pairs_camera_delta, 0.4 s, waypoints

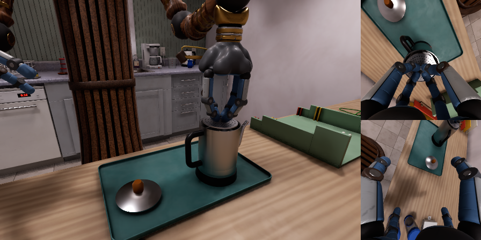R -388 -33 395, 61 68 40, 9 45 -89, 195, tips 0 -110 179, 109 0 179, 0 109 179, -109 0 179. L 107 -15 509, -2 93 35, -62 -29 73, 11, tips 0 15 178, 15 0 178, 0 -16 178, -16 0 178. Camera 363, 0 -93 -36

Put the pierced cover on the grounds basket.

R: position x=+0 y=+0 z=+0 | L: position x=+0 y=+10 z=+3 rotation rx=-0.1 ry=-0.1 rz=+0.3 grip=-11 thumb thumb_x=+0 thumb_y=-10 thumb_z=-6 index index_x=-17 index_y=-1 index_z=-10 middle middle_x=+0 middle_y=+15 middle_z=-9 ring ring_x=+15 ring_y=+1 ring_z=-9
